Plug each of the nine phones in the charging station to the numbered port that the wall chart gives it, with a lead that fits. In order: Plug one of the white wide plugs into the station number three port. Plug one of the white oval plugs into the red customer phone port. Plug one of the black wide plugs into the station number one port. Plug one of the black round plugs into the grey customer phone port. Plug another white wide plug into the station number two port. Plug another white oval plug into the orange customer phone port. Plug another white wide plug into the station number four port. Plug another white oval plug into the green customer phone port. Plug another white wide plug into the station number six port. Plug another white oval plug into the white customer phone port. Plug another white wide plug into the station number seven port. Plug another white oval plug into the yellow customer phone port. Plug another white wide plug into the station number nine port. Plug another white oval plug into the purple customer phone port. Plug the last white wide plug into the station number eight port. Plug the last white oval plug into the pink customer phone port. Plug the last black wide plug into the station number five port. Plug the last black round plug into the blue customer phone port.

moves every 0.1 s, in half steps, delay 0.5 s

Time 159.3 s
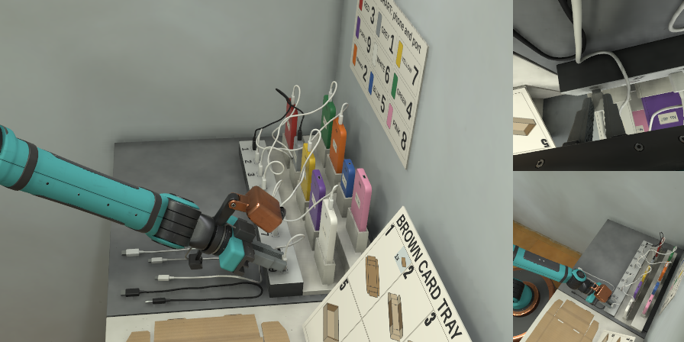C534 R521733514587548513486500599015

hold
hold
hold
hold
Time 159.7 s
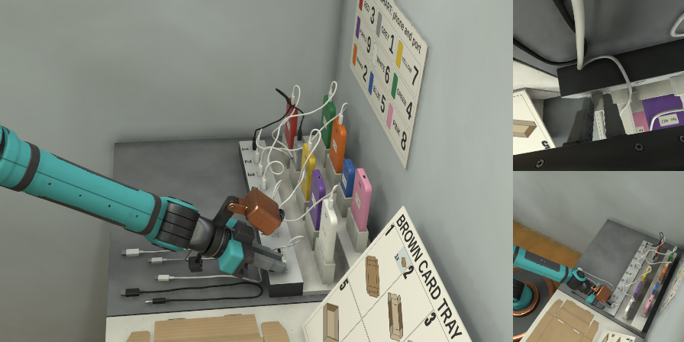C534 R521734514587547512486500599015

hold
R499498498498500501515
R499498498498500501513
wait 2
R486492498
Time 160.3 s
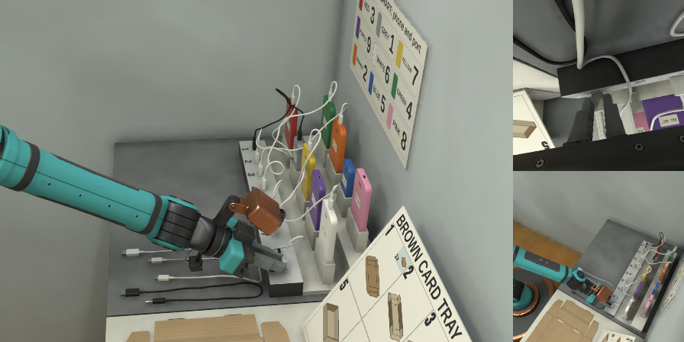C534 R521734514586549513486500599015

R461484493501500502500
R443480491500502507500
R443486491499502516500
R453496496497502524505
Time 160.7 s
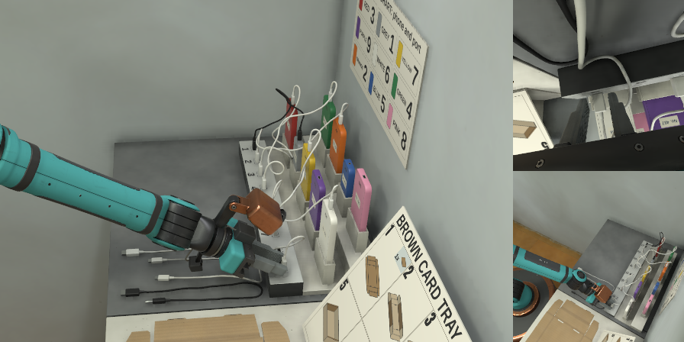C534 R521734514586549512486500599028

R463504499496502529500
R464504501497500531500
R464506501497500531497
R462506502497500534500
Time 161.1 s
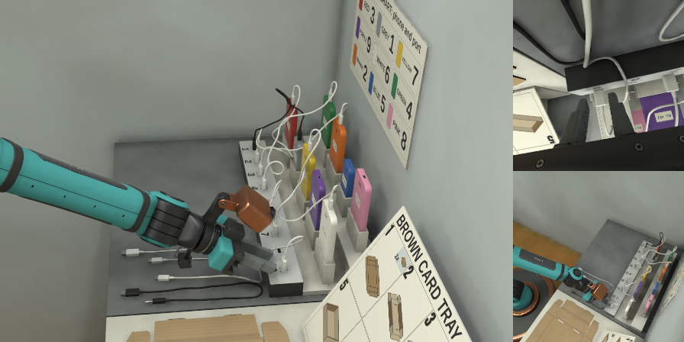C534 R513732513584552511487500599028

R457508501496502539500
R455508502495502545500
R452506502495502545500
R451506503495500545500
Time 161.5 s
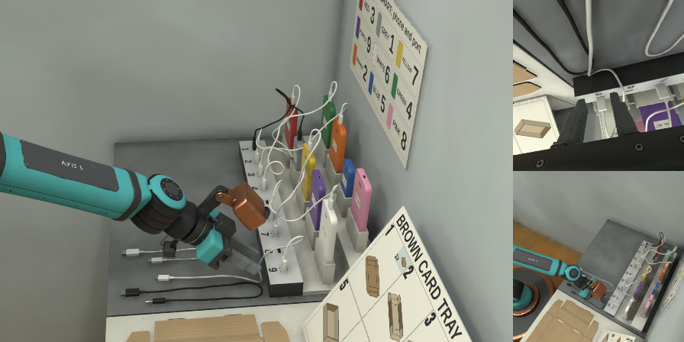C534 R507733513574567510487499599033

R450506501496500547500
R450504501496502547500
R450504501496502547500
R448504500495502545500
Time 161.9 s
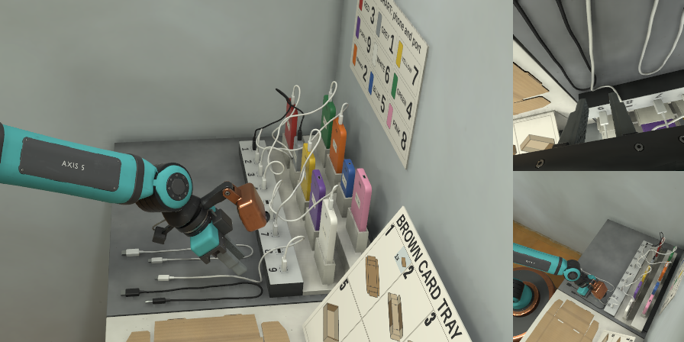C534 R499734513555583507489499599030

R450504498493502546500
R450502498493502546500
R451502500493502546500
R448500500495502545500
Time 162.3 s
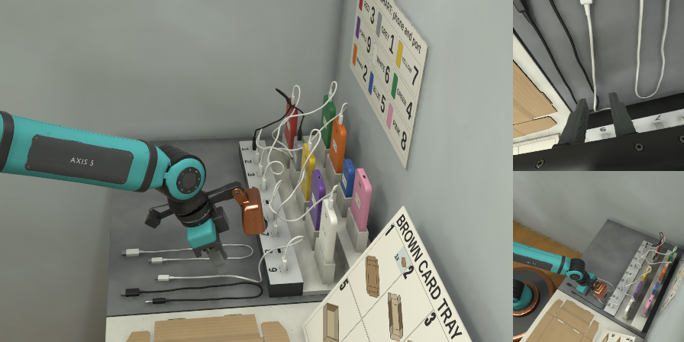C534 R491735514530595505490498599030

R450500498495502545500
R450498498495502545500
R453498499495502545500
R456498499493502542500
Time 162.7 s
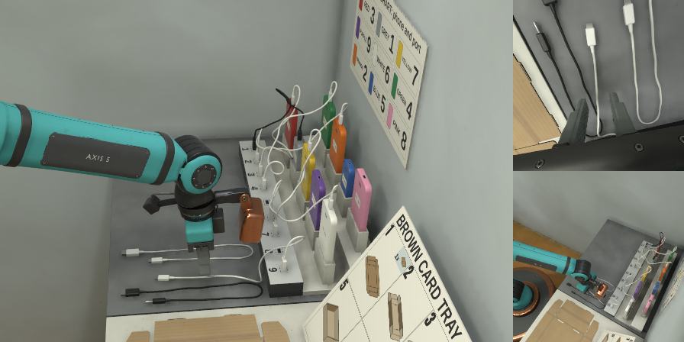C534 R482736514502600502491499600030

R460498499494502536500
R469496497495502528500
R476498497498502521500
hold
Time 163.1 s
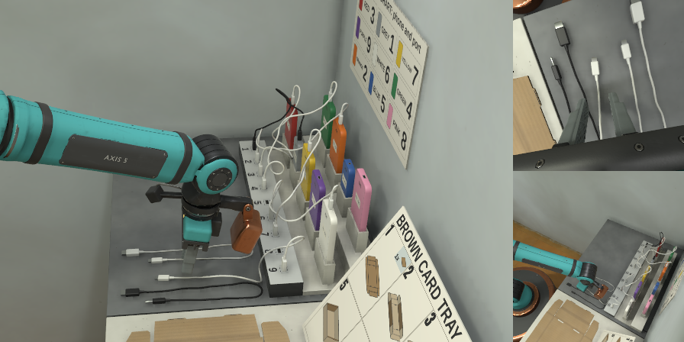C534 R473736514475597499492499600030

R493498500497500507500
R497498500
hold
hold
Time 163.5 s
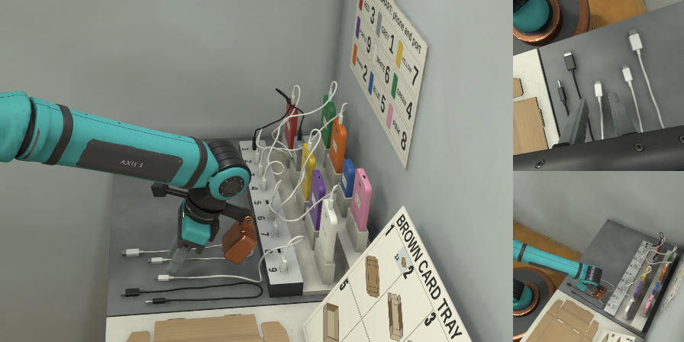C534 R467736514457590497493500600030

R497500500500502500495
R493508497500508500500
R490520497502516499500
R489528495502516499500
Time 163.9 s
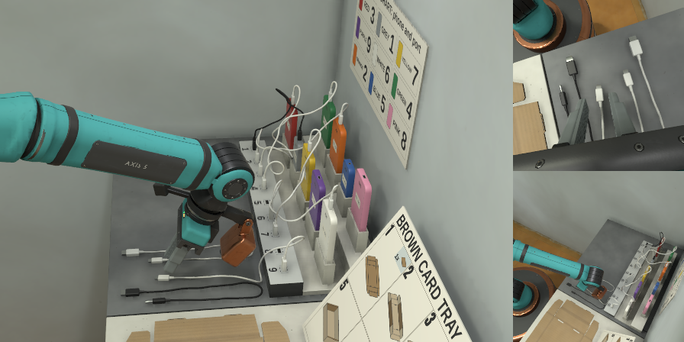C534 R466736514455589496493500600030

R490532497502512499500
R490530500500506500500
R493528500
R496516501
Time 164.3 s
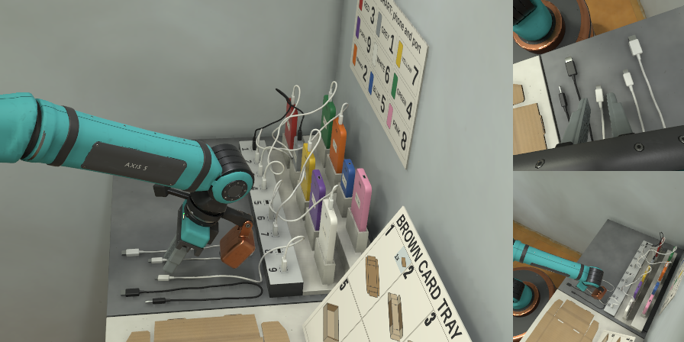C534 R466738514454589498497500600025

hold
hold
R497498500500500500475
hold
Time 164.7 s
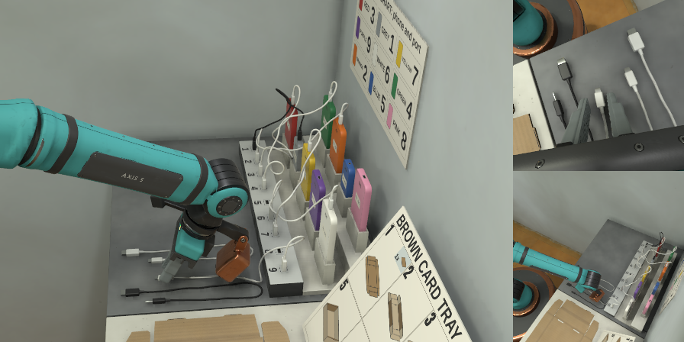C534 R464744514455589501503500600025

hold
hold
hold
hold
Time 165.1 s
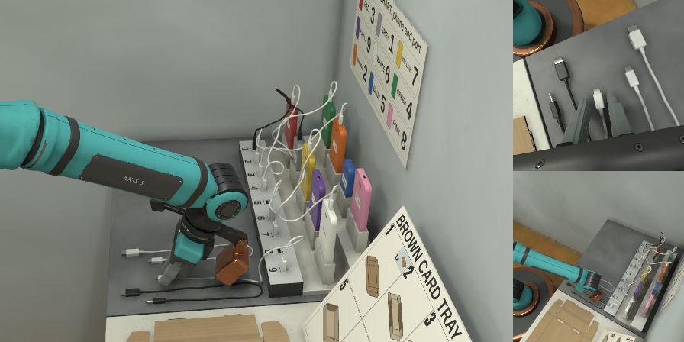C534 R464745514455589501503500600020

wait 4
R506478501500500490500
R514454502500500478500
R535428508500498466500
R554416514500496458500
R578412521503492456500
R589412526502490454500
R597414527503488456500
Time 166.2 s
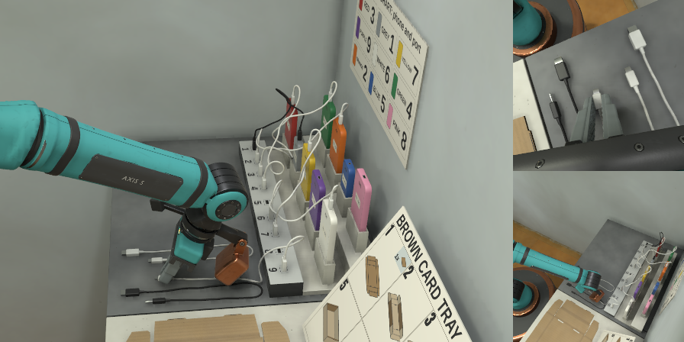C534 R465743514457590501503500600011

R598414529502488454500
R598414529502490454500
R597414530502490454500
R593418528504490453500
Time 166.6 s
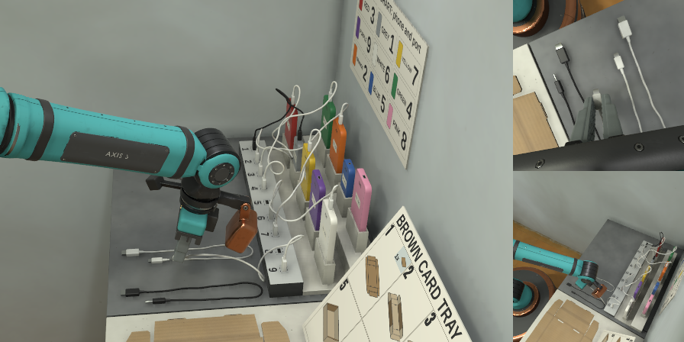C534 R475729517480598501499499600011

R587426527504492453500
R579438523504494453500
R571448521505496455500
R561460518507496454500
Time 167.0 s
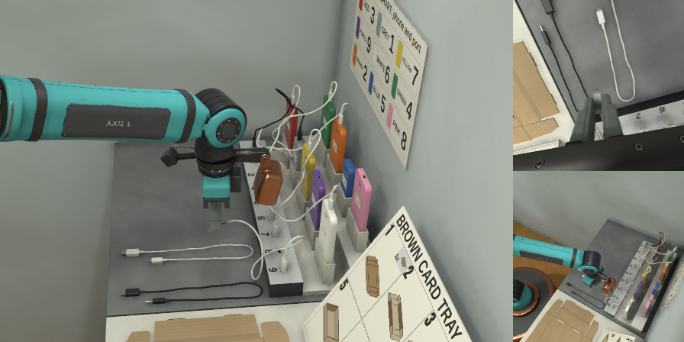C534 R493713522507600502492499600011

R553468517508498453500
R549474514508500453500
R548474513507500454500
R548476513507500454500
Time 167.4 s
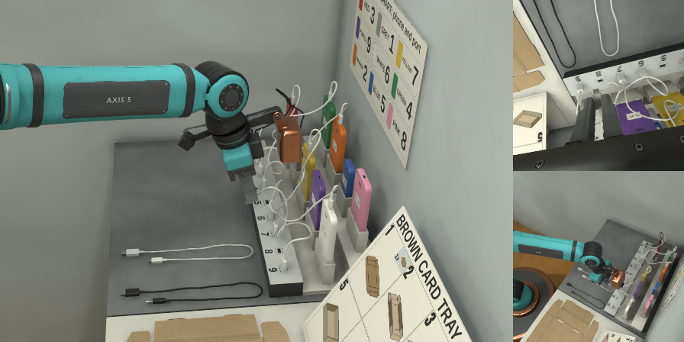C534 R509701526534594504487500599011

R548478516506500452500
R551488530507500454500
R555500547506500457500
R554516563506500464500
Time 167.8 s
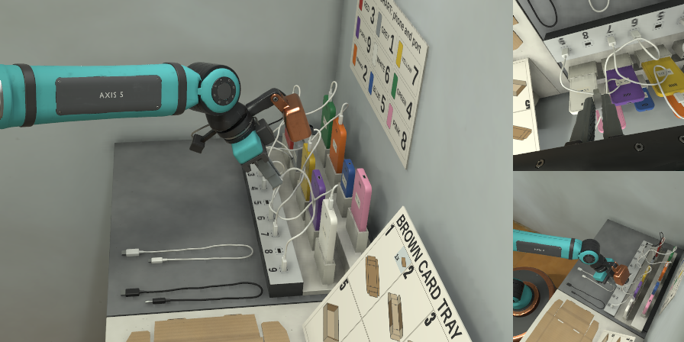C534 R519695529559580508486500599011

R546524566505498472500
R533522555503498481500
R522514538502498486500
R511504519
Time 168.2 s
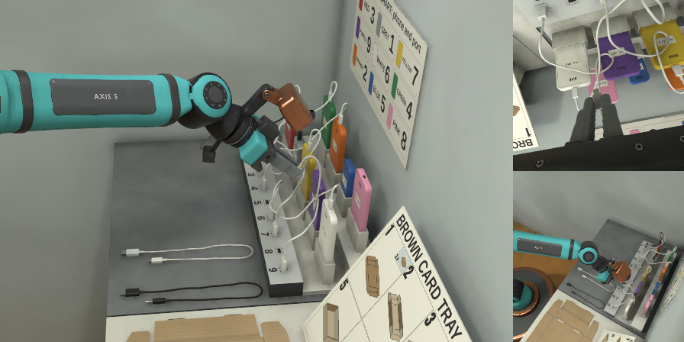C534 R528692533579561511486500599011

R503500508500500497500
R500498500
hold
hold
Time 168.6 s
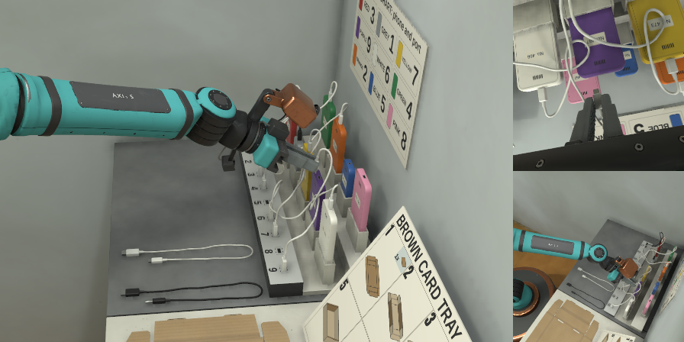C534 R536696544587547512486500599011

hold
hold
R498496497
hold
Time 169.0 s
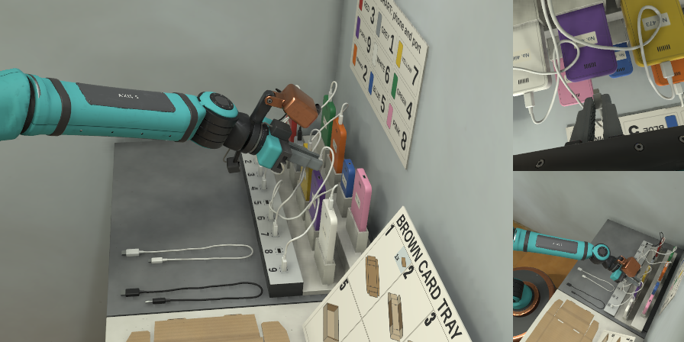C534 R537696546588545513486500599011

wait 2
R500498500
R500502500
R500506500
R499508498
R499508498
R499508498
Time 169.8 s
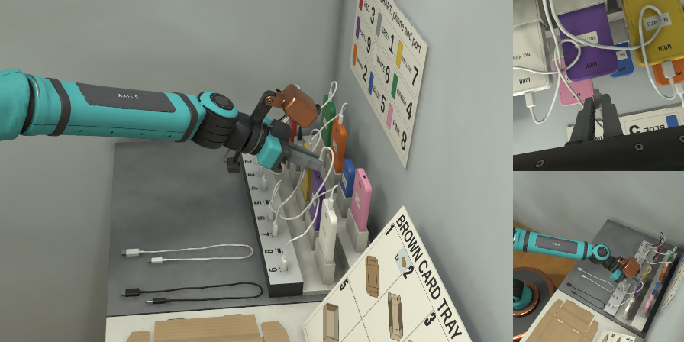C534 R537696545588545513486500599011

R499510498
R499510498
R497510500
R497510500
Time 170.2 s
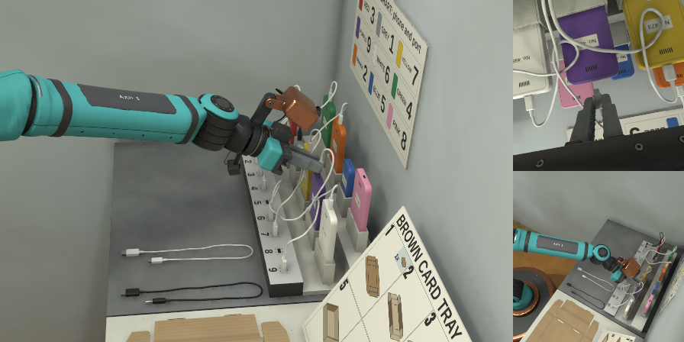C534 R538698545588545513486500599011

R497510500
R499510498
R499512498
R499514498
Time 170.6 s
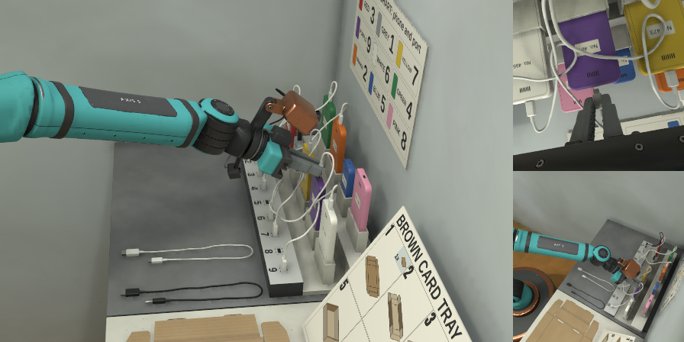C534 R538700545588545513486500599011

R499516498
R499514498
hold
R500498500500500503500
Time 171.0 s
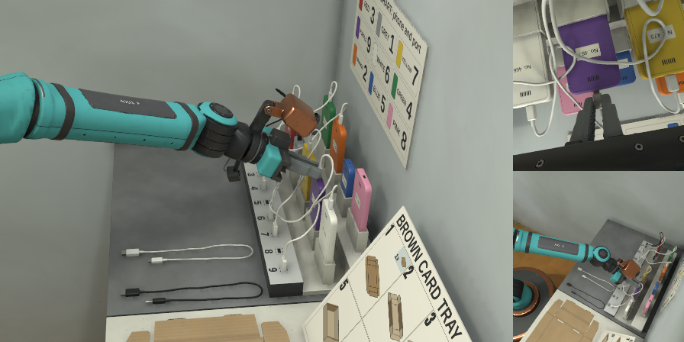C534 R537702546589544513486500599011

hold
hold
hold
R498498497
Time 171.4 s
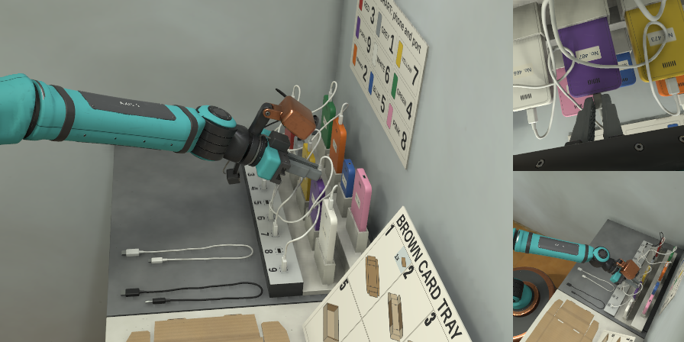C534 R537702546589543513486500599011

hold
R499498498498500501515
R499498498498500501513
hold
